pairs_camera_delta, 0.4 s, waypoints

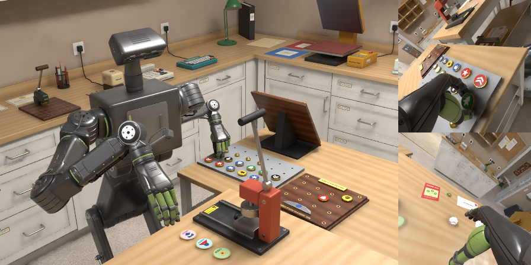R -97 208 1300, 4 91 40, 59 30 -74, 96, tips 15 -12 123, 21 106 124, 4 106 125, -13 107 122, -28 104 102. L 88 99 2243, 4 92 40, -36 -36 86, 35, tips 15 -20 125, 24 -70 126, 6 -70 126, -10 -40 66, -21 -39 59. Base. Camera 1822, -4 -92 -40

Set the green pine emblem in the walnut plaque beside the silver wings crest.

R: position x=+0 y=+0 z=+0 thumb thumb_x=+0 thumb_y=+0 thumb_z=+0 | L: position x=+0 y=+2 z=+0 rotation rx=-0.3 ry=+0.1 rz=+0.0 grip=-17 thumb thumb_x=+2 thumb_y=-16 thumb_z=-4 index index_x=-1 index_y=+8 index_z=-2 middle middle_x=+0 middle_y=+8 middle_z=-3 ring ring_x=+0 ring_y=+0 ring_z=-5 little little_x=+1 little_y=-1 little_z=-4
